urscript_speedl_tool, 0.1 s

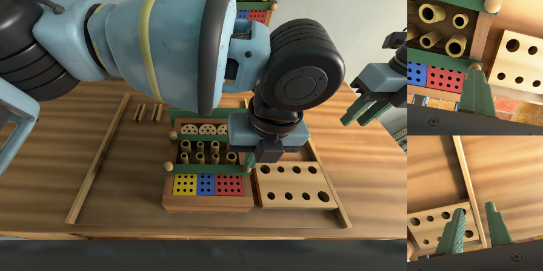R 340 270 249, 0 100 1, 100 0 -2, 28. L 96 301 160, 1 100 0, 100 -1 -1, 0. Base. Head 0 53. Camera 435, 0 80 60, 100 0 0

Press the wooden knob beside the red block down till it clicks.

speedl(in_tool([0.000, 0.000, 0.000, 0.00, 0.00, 0.00]), a=5) # right
rq_move(190) # right
speedl(in_tool([0.001, 0.000, 0.045, 0.04, -0.02, 0.00]), a=5) # left
rq_move(255) # left
set_base([0.000, 0.000, 0.00])
set_head([0.00, 0.00])
